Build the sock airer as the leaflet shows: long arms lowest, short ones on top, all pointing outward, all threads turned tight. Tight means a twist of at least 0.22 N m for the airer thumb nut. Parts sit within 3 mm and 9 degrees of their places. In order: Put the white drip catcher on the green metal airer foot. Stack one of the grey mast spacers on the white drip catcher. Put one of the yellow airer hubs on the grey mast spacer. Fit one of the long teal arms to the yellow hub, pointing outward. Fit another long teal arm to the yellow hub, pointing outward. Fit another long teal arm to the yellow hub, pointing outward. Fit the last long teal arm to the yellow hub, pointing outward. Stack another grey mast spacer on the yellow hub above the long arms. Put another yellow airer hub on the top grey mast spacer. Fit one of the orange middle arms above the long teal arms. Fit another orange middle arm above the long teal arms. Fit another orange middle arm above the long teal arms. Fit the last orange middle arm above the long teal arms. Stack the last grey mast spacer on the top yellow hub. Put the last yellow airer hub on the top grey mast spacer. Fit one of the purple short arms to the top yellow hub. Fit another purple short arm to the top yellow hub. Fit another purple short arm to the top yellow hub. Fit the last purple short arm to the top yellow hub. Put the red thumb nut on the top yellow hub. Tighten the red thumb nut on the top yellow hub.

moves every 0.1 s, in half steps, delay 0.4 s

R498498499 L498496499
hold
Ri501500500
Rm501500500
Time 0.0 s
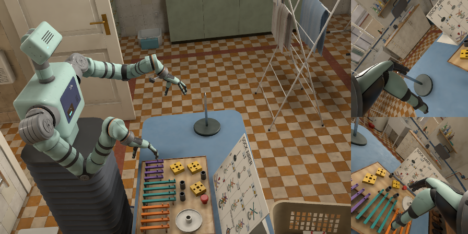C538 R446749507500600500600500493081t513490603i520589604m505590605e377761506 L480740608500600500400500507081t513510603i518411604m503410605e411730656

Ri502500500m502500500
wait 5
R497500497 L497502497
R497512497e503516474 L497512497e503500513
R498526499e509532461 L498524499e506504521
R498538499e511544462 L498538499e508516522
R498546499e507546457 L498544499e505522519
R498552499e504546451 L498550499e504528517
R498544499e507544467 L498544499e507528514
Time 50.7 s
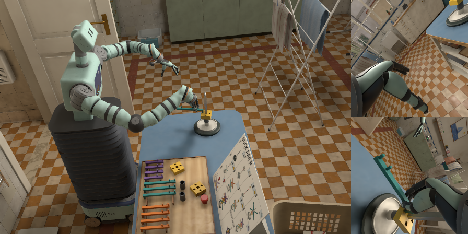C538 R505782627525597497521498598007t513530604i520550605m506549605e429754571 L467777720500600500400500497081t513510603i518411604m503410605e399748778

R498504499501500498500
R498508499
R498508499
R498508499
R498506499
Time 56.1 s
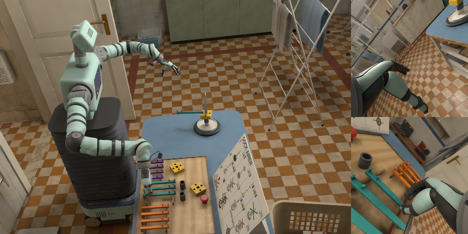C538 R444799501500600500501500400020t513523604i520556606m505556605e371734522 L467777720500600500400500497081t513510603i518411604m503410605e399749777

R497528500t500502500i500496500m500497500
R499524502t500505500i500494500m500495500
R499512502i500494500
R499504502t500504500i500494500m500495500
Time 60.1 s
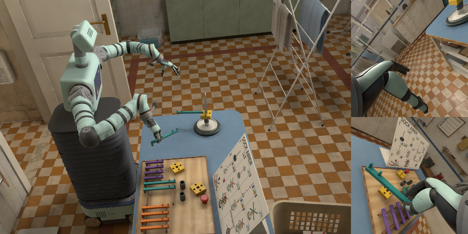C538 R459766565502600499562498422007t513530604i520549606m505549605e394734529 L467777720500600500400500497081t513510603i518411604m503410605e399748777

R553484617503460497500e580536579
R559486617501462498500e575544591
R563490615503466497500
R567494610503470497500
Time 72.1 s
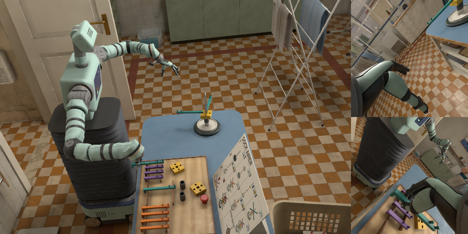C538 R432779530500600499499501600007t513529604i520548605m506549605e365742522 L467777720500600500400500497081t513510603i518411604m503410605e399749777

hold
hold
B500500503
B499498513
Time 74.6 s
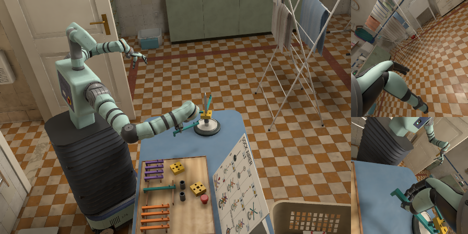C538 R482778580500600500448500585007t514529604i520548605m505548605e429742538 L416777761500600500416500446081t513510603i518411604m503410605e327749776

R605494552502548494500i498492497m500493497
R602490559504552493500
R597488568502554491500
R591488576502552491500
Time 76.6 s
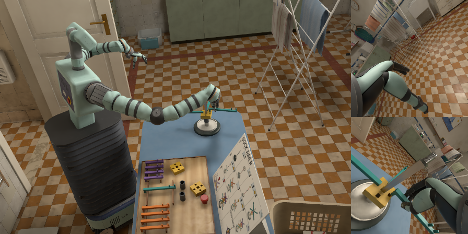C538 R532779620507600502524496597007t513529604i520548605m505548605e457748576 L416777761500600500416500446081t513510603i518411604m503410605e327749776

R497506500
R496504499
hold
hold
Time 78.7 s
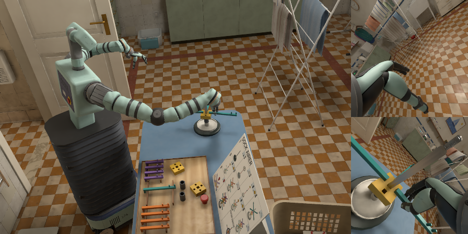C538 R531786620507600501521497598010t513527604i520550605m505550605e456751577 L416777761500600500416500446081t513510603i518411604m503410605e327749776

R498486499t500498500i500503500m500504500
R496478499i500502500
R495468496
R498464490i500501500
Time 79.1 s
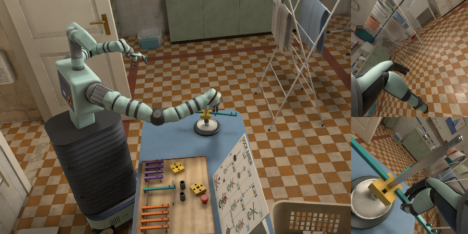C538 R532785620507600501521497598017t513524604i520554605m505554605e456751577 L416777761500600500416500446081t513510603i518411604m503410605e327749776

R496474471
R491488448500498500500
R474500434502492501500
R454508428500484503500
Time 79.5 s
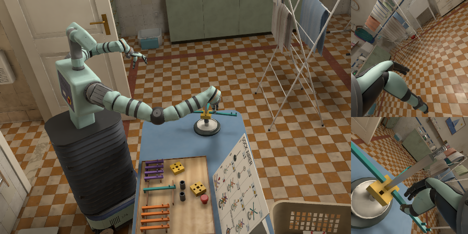C538 R531780619507600501521497598019t513523604i520555605m505556605e457748576 L416777761500600500416500446081t513510603i518411604m503410605e327749776

R422514443499476502500
R399520465499470502500
R386522490499466504500
R382522511498468506500
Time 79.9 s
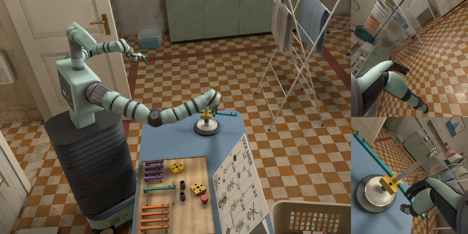C538 R526780606507600502515497599020t513523604i520555605m505556605e452748567 L416777761500600500416500446081t513510603i518411604m503410605e327749776

R383520525499474504500e451520456
R389518533501480506500
R408516532501488506500
R429510526
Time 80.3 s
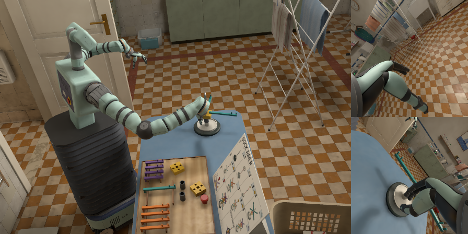C538 R503785603506600501493499600020t513523604i520555605m505556605e440752551 L415777761500600500416500446081t513510603i518411604m503410605e327749776

R451506519
R470502511
R485500506
hold
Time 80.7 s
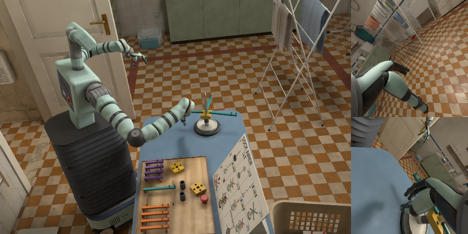C538 R484789609504600501483499599020t513523604i520555605m505556605e430755544 L416777761500600500416500446081t513510603i518411604m503410605e327749775

hold
hold
B500498496
B499491483
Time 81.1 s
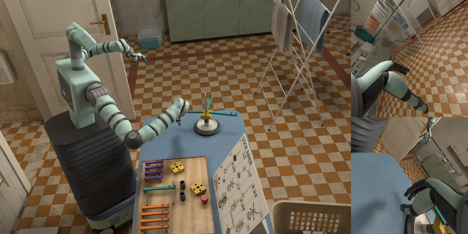C538 R480789611503600502483499599020t513523604i520555605m505556605e429755543 L416777761500600500416500446081t513510603i518411604m503410605e327749775

B498482465
B496475450
B495471442
B496470441
B496473446
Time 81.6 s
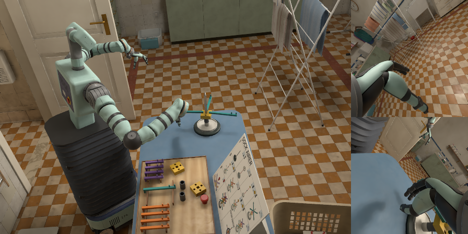C538 R479789604503600501487499599020t513523604i520555605m505556605e425755535 L420778757500600499414500450081t513510603i518411604m503410605e336749772

B497479458
B498487475
B500494487
B503492483
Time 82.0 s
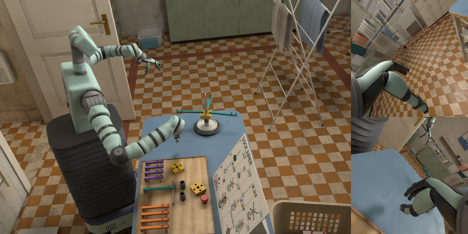C538 R476790568503600502504498600020t513523604i520555605m505556605e410755510 L444777728500600500406500465081t513510603i518411604m503410605e363748760

B507483468
B510475452
R506506484503500500500 B511470443
B511468440
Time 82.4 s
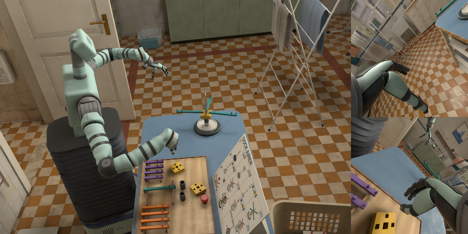C538 R472789554503600501511499599020t513523604i520555605m505556605e404755502 L452777717500600500404500472081t513510603i518411604m503410605e373749754

B510471444
B508477455
B505486472
B502495489
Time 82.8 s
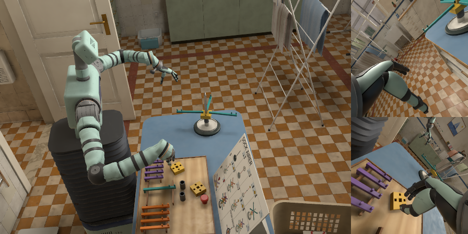C538 R467790521503600501528498596020t513523604i520555605m505556605e390756484 L476777685499600500401499489081t513510603i518411604m503410605e402749737

hold
hold
hold
hold
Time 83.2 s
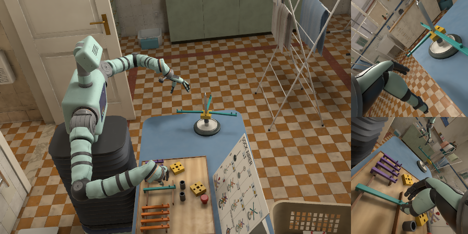C538 R461790505504600501537498593020t513523604i520555605m505556605e381755474 L484777667500600500400500498081t513510603i518411604m503410605e416748726

hold
hold
hold
R475508508499486502500
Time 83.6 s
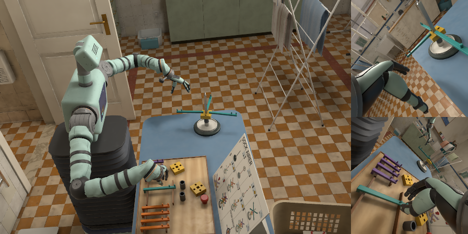C538 R461789506504600500537498593020t513523604i520555605m505556605e382756475 L484777668500600500400500498081t513510603i518411604m503410605e416749726

R452524514500470503500
R434534520499456504500
R425538521499450504500
R443528518499462504500
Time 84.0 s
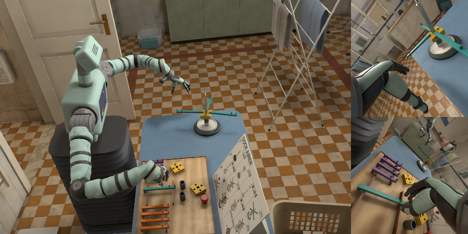C538 R460790506504600500536498593020t513523604i520555605m505556605e381756475 L484777668500600500400500498081t513510603i518411604m503410605e416749726

R470514511499480502500
R486504504499492502500
hold
hold
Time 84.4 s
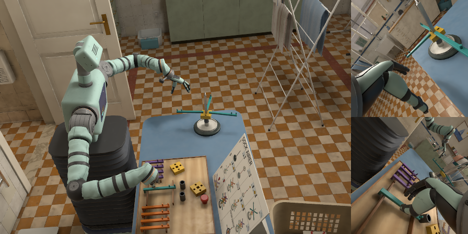C538 R446798510501600500505500600020t513523604i520555605m505556605e376757475 L484777668500600500400500498081t513510603i518411604m503410605e416749726

R499498502
hold
R499506502
R497524500
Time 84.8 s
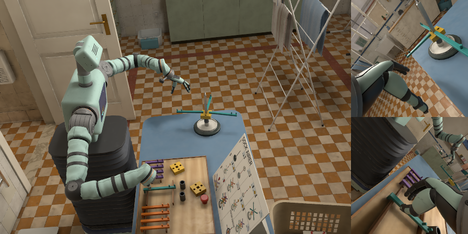C538 R444799510500600500499500600020t513523604i520555605m505556605e376757475 L484777668500600500400500498081t513510603i518411604m503410605e416749726

R497530500t500504500i500495500m500495500
R499520502
R499508502i500495500m500495500
Rt500503501i500495500m500495500
Rt500503501
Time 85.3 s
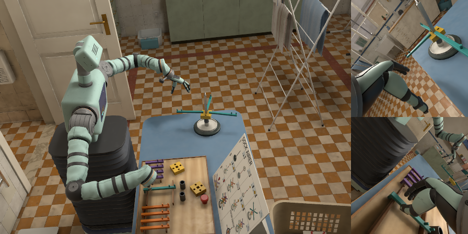C538 R444803510500600500499500600019t513523604i520555605m505556605e376760476 L484777668500600500400500498081t513510603i518411604m503410605e416749726

Rt500500501i500498500m500499500
Rt501506498i499498499m500497498
Rt501513495i499495498m500495497
R497494500t502515494i499494497m500494496
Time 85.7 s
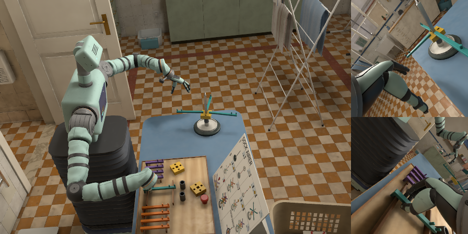C538 R444805511500600500499500600010t513527605i520549606m505549606e376761476 L484777668500600500400500498081t513510603i518411604m503410605e416749726

R497484500t501515494i499493497m500493497
R499474502t501515494i498492497
R499466502
R499466502m499492496e504488495
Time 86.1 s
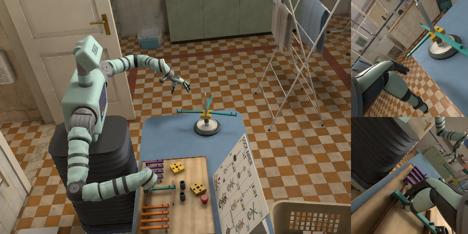C538 R444805510500600500499500600008t513529604i520549605m505549605e375761476 L484777668500600500400500498081t513510603i518411604m503410605e416749726

R499476502
R497486500
hold
hold
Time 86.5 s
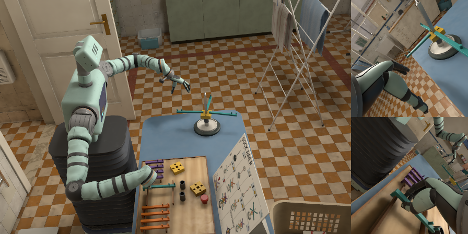C538 R444799510500600500499500600007t513529604i519549605m506549605e376757475 L484777668500600500400500498081t513510603i518411604m503410605e416749726

hold
hold
R507478519500510500500
R518458541501522498500
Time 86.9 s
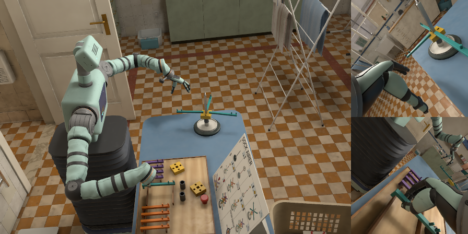C538 R444798510500600500499500600007t513529604i519549605m505549605e376757475 L484777668500600500400500498081t513510603i518411604m503410605e416749726

R533452569501536498500
R547454594501548498500
R556462604501556498500e558508509
R561468605504560498500e568514515
R562470607504564495500e581512521
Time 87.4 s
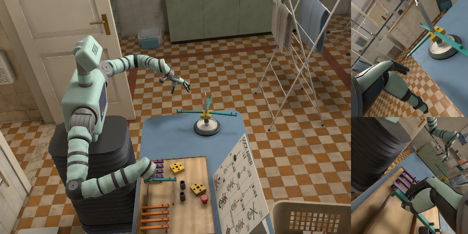C538 R448791519500600500515500599007t513529604i519549605m505549605e379755474 L484777668500600500400500498081t513510603i518411604m503410605e416749726

R563474605504566495500e597516534
R566476605504566495500e611522551
R569478604502568494500e621524570
R572478604502568494500e627520591
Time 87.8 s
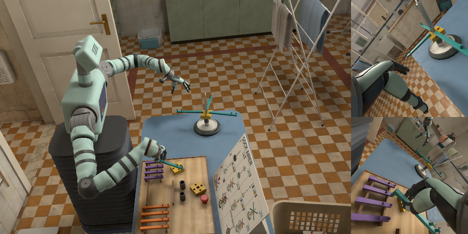C538 R462785541500600499556500583007t513529604i519549605m505549605e394756477 L484777668500600500400500498081t513510603i518411604m503410605e416749726

R572480604502566494500e625512609
R573482603499564494500e618504624
R574482601499562494500e603494635
R576486600498558496500
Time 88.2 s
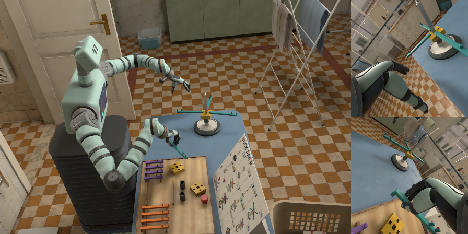C538 R477781564502600500589498545007t513529604i519549605m505549605e420760492 L484777668500600500400500498081t513510603i518411604m503410605e416749726

R577488598498552496500
R577490598498540496500
R575492594498526496500
R562498575499514494500
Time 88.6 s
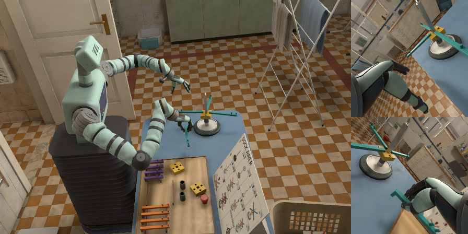C538 R494778585503600498600497500007t513529604i519549605m505549605e443758520 L484777668500600500400500498081t513510603i518411604m503410605e416748726

R546502557501504496500
R529504534
R516504518
R505502509
